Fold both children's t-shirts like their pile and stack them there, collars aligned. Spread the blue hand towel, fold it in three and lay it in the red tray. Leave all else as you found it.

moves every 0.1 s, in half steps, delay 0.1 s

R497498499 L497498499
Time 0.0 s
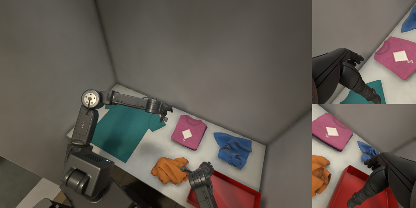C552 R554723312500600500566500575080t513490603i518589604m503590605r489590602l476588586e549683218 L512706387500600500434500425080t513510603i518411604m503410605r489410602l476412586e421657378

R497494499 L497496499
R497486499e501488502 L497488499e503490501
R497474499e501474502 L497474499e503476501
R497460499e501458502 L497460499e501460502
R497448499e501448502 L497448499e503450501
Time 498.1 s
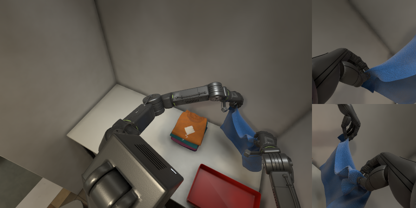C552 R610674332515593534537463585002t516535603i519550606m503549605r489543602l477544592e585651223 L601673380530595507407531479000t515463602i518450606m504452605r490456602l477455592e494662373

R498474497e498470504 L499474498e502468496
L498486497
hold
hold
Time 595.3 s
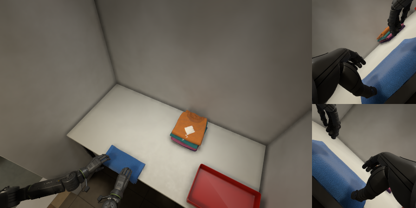C552 R451753315516580558521439577060t512503605i518576606m504576605r489576602l477576591e485714213 L420753332542579545446561442058t512496604i518425605m503425605r489425602l477425592e317729283

R479540463540500489500t500495500i500505500m500505500r500505500l500505498 L477544463531500474500t500506500i500494500m500495500r500494500l500494497e511524375
R481546469539498490500 L480554465528500478500t500502500i500499500m500499500r500499500l500498499e511514420
R486546478534498490500t501496500i500503500m500503500r500504500l500503499 L489554471525502480500t500505500i500496500m500495500r500496500l500496498e506504482
R491546489530498491500i500502500m500503500r500503500l500502499 L498550482521502480500t500502500i500499500m500498500r500498500l500499500
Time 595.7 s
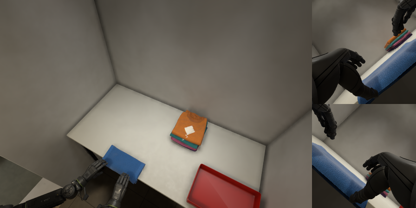C552 R448759309521563575517422560071t512498605i518581606m504581605r489581602l477581589e478720207 L417759327552563558457578454067t512501604i518421605m503421605r489420603l477420589e317733263

R497544502524500492500 L504544500519502481500t500503500i500497500m500496500r500496500l500498499
R500542512520500494500t500499500 L508540509515502483500l500498499
R503534517516500495500 L510534513511502488500
R505524516 L510526513507500493500
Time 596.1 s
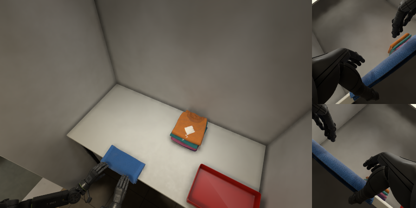C552 R448767310523550584513413548075t513495605i518583606m504583606r489584602l477582589e472725209 L418767327559550563466587463074t512504604i518417605m503417605r489416603l477419589e319733269

R504514510506500499500 L507514507505500497500
hold
hold
hold
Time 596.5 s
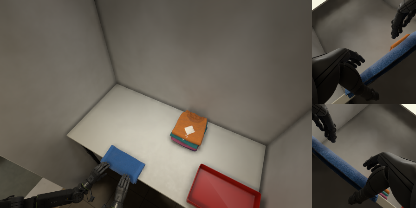C552 R449769312523547585512411545075t513495605i518583606m504583606r489584602l477582589e469726213 L419769328560547565468588466075t512504604i518417605m503417605r489416603l477418589e323733273

hold
hold
hold
R500500500
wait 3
R503502508 L504502510
R509504518 L510504520
R517508532 L517508532
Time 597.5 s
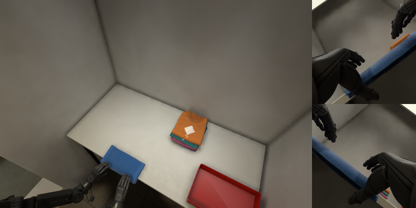C552 R449769312523547585512412545075t513495605i518583606m504583606r489584602l477582589e469726213 L419769328560547565468588466075t512504604i518417605m503417605r489416603l477418589e323733273

R523508540 L522508538
R523506540 L523506540
R521502537t500501500i500501500 L521502537m500501500r500501500l500498499
R516496530t500506501i500498500m500499500 L516498530
